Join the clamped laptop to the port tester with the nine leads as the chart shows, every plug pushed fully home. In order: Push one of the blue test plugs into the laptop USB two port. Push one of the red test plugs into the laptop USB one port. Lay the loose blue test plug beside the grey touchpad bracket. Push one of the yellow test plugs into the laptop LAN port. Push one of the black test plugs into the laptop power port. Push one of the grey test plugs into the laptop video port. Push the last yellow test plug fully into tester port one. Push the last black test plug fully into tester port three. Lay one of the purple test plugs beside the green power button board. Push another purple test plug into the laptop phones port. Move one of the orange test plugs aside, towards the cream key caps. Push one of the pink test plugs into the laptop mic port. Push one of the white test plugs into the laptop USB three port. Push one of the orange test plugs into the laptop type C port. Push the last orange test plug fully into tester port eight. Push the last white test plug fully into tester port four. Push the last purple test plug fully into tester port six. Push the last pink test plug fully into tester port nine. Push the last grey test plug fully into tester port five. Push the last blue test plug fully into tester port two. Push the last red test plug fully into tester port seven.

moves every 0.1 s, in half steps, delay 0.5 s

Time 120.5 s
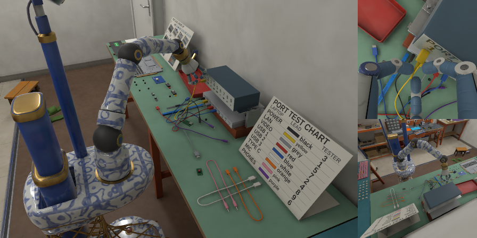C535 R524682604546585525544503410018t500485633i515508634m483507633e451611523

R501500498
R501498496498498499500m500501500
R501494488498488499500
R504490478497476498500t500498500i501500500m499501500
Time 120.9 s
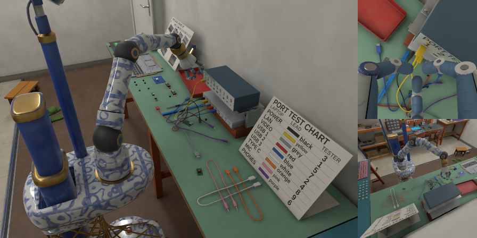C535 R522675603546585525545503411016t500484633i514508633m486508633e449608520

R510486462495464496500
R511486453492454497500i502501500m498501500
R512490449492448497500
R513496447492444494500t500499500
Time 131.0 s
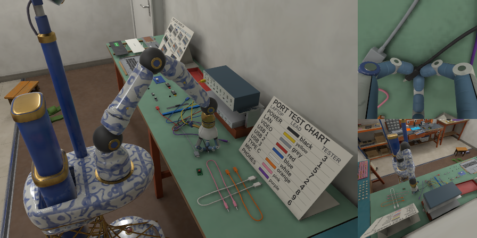C535 R530730514500600503589498546010t500484633i510508632m492508631e476607499

Rt500498500i501501500m498501500
Rt500498500i502501500m498501500
Rt500497500i502501500m497502500
Rt500496500i504502500m496502501
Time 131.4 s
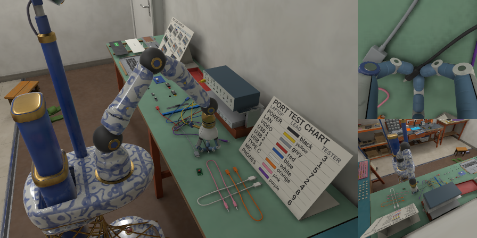C535 R531730513500600503589498546010t500484633i510508632m492508631e476607499

Rm497502501
Rm498501500
Rt500500499
R500496500t500501500
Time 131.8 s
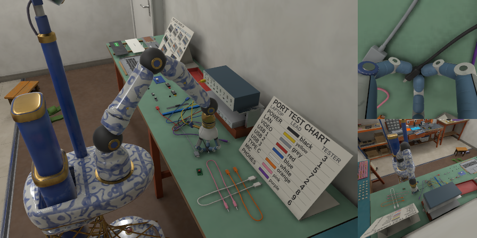C535 R531730513500600503589498546014t500482633i512509632m490508631e476608499

R500482500
R500466497t500502499i501498500m497499501
R498452493t500504498i498497499m501497500
R499446489t500506497i495495497m504495498
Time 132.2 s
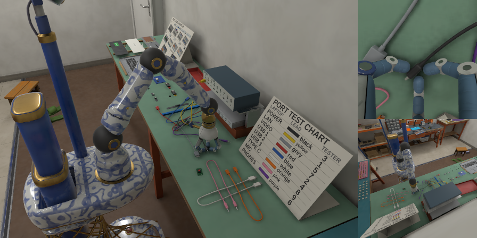C535 R531730513500600503589498546022t500478633i515511632m487510631e476608499

R499452489t500503500i499499500m501499501
R500464490t500501500i500499500m500500501
R501482496t500502499i497498499m502499499
Rt500500501i500500501m500500501
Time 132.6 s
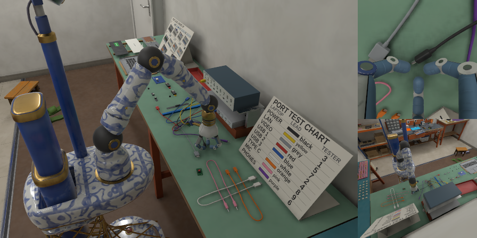C535 R531725513500600503589498546021t500480633i516510632m486510631e475606498

Rt500502499i497498499m503498498
Rt500499502i502501502m497501502
Rt500500501
hold
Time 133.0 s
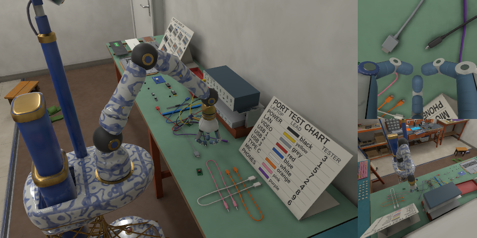C535 R531716511500600503589498546015t500484632i513508631m488507632e470601494

R500498500500498500500m499501501
R499490504503486500500
R498480509506472499500
R499472512507458501500
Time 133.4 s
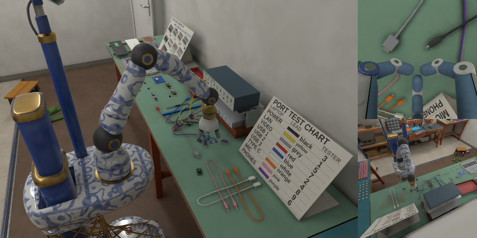C535 R531716511500600503589498546012t500485632i512507631m488507631e470601494

R496466515509448502500
R498466516509442505500
R496468518509440505500
R498472519509440505500
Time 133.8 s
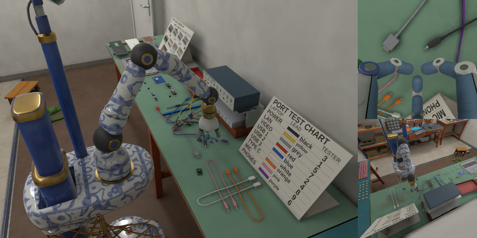C535 R530715512500600504585498552015t500484633i513508632m486508633e469601493

R496476518508440506500e510504497
R496480518507440508500
R498482519508440509500
R498484519508442509500
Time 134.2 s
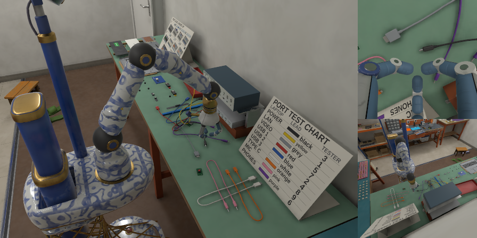C535 R530708515496599510560495580015t500484633i514508632m486508633e469599489

R498488519505442509500
R495492519504440508500
R495492519503440510500
R498494519503440510500
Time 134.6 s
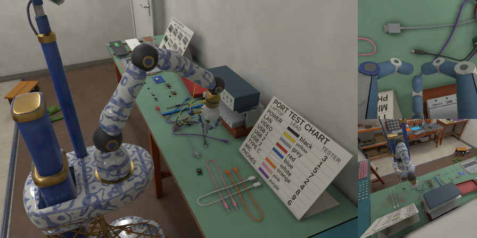C535 R529703519487598511521492597015t500484633i514508632m486508633e471600488

R500498520501442511500
R497500520500442510500
R494502521498442509500
R494504521497440510500
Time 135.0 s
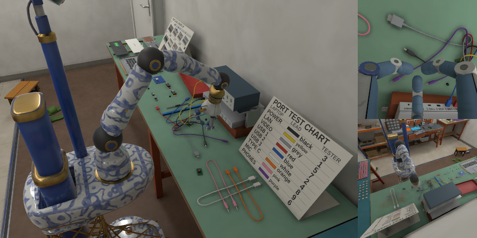C535 R528701523476597507479488597015t500484633i514508632m486508633e476603488

R496506522497440510500
R496508522495440509500
R495510519494442508500
R494514521494440508500
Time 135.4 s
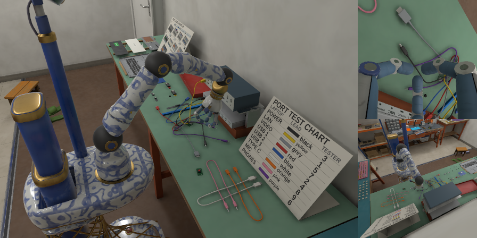C535 R527700526468595496442484580015t500484633i514508632m486508633e482608491

R494516521492442507500
R493518522492442507500
R494522521492440504500e489518540
R494526521492440504500
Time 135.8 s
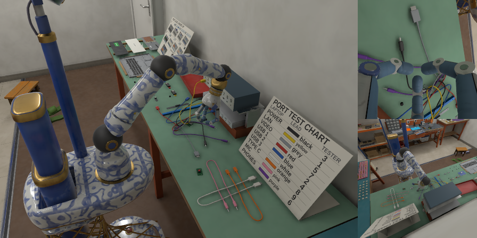C535 R526701530467592479415480548015t500484633i514508632m486508633e485614497

R491528521490440503500
R492530519492442501500
R494530518492446501500
R495526513493456499500
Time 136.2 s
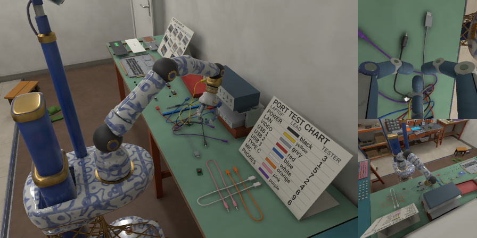C535 R526705534474589462403476510015t500484633i514508632m486508633e487620504

R497520510494468498500
R498508506498484499500
hold
R500500500500500500500
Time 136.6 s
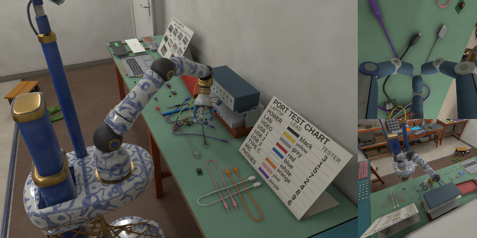C535 R525711538492586449408474470015t500484633i514508632m486508633e484623512

hold
R501502496
R507514478
R514530460
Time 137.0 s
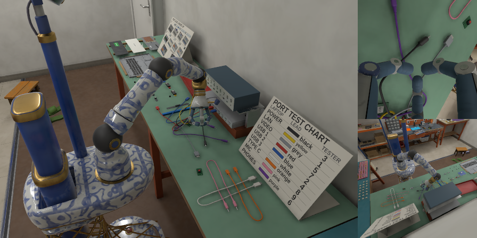C535 R524714540502584446416472454015t500484633i514508632m486508633e482624515

R520548445500498500500
R521556440
R514554455
R504542478
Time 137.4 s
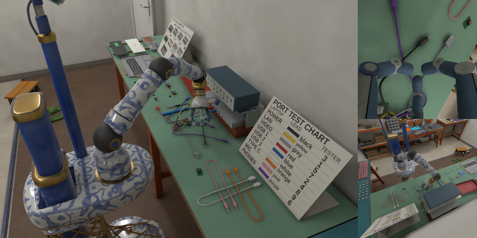C535 R525715539502584446416472454015t500484633i514508632m486508633e482624515

R501524493
hold
hold
Rt500503500i497499500m502498500
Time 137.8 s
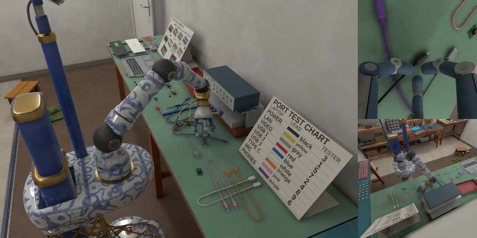C535 R528723529503584445416472453015t500484633i514508632m486508633e485624511

R498504499498500499500t500505500i496498500m504497500
Ri496498500
Rt500505500i500501500m504497500
Rt500499500m504497500
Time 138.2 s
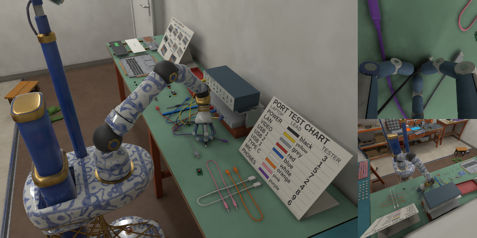C535 R529729527503584446416473453015t500485632i514508632m487508633e486625511

Rt500499500m504497500
Rt500503497i494497497m504497496
R501504498t500504498
hold
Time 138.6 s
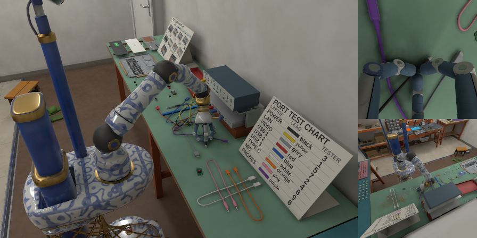C535 R529729526503584445416473454008t500489632i512507632m490506633e486625511

hold
R501500498
R500496500
R500490500
R498482499m504497497
R498478499t500504497i498498499m505496496
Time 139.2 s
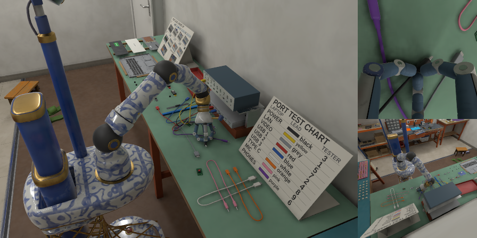C535 R529729527503584445416473454006t500489632i511507631m492506632e486626511

R500474500i497498499m506496496
R500476500t500505497i497498498m507495495
R500486500t500505497i497498499m507495495
Rt500506496i497498498m508494494
hold
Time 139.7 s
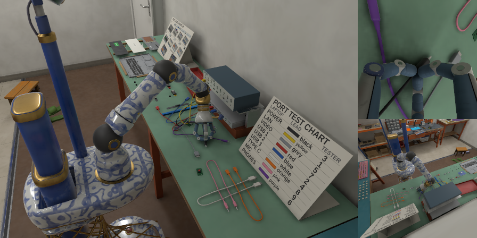C535 R529727526503584445416473454004t500490632i508505630m492506632e486625511

Rt500507496i495497497m510493493
R499494502
R493472502t500508495i494497496m511492491
R482446506500502500500t500509494i493496495m512491490
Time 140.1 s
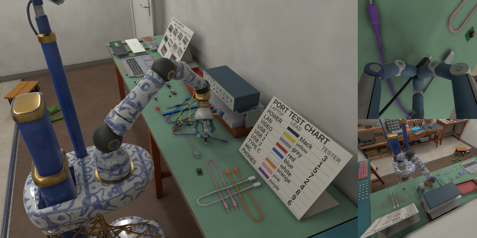C535 R528723526503584445416473453002t500491632i506504629m492506632e485622510

R463424514500508500500
R445416525499516502500t500510493i492495494m514490489
R430428534499530502500t500511493i491495493m514490488
R425448541499544502500t500512492i490494492m515490487
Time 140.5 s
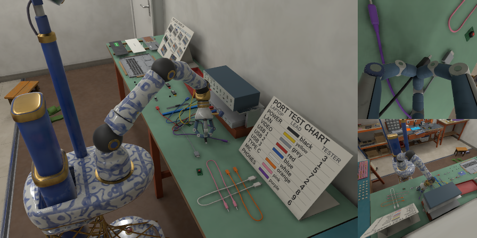C535 R528722527503584445416473454001t500491632i506503629m492506633e485622510

R444464540499554502500t500512491i489494491m516489486
R465474539499560502500t500513491m516488485
R479480537498562503500t500513490i488493489m517488484
R486482535498562503500t500514490i487492489
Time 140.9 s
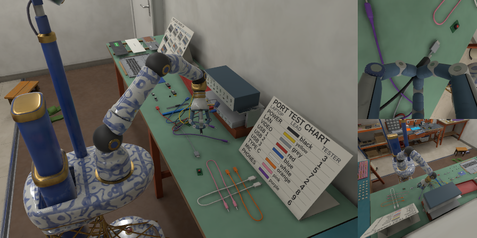C535 R523711529502584445414473457001t500491632i506503629m493506633e479615508

R491482531498562503500t500514489i487492488m518487482
R492482529499560502500
R495482529499560502500t500515488i485491487m520486481
R496484528499560502500i485491486m520486480e510508497
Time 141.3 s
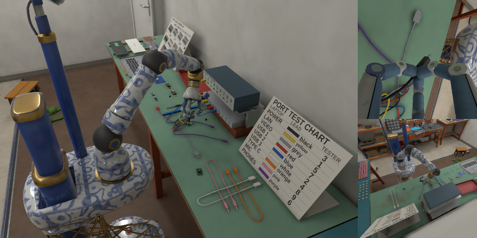C535 R510700537485584447405474486000t500492633i506503630m493506633e477615510

R499484527499560502500t500516487i484490485m521485479
R498484529499560502500
R499484527500560503500t500517486i483490483m522485477
R500484526500560503500
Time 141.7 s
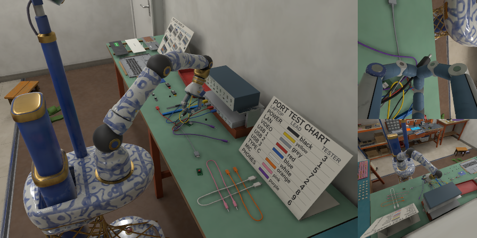C535 R506696545461583460410473533000t500492633i505504630m493507633e481619511

R500486526500560503500t500518485i482489482m523484476
R502486524502560501500t500519484i481489481m523484474
R503486522502560501500
R501486521502560501500t500520483i480488479m524483472
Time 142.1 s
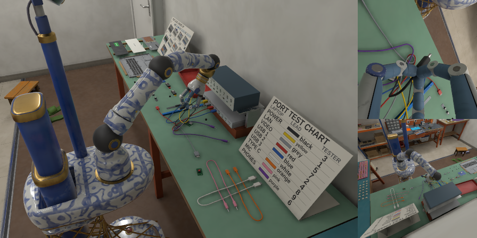C535 R505692552447582479432473568000t500492633i505503630m493506634e482620510

R502488520499560502500
R502488520500560503500
R505490519502560501500
R505490519502560501500
